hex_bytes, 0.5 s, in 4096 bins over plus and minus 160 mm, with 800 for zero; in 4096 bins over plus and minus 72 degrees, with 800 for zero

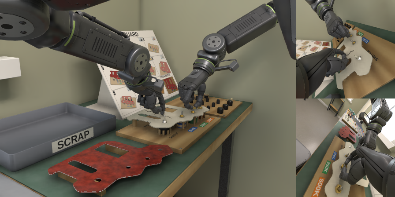R 129 233 734, -5 100 -4, -74 -7 -67, 3, tips 15 27 90, 15 49 92, 5 37 53, -9 35 47, -18 35 43. L 5 237 675, -9 99 11, -52 5 -85, 0, tips 27 -66 80, 24 -92 102, 5 -33 54, -8 -32 50, -19 -32 46. Base. Camera 273, 0 26 96, 100 -1 0

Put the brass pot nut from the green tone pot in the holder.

7FD81273981080181EFE780080080080680380D80080080080280B7F4800800800800800800800800800FEE8008008007FD7FF80D800800800800800800800800800800800800
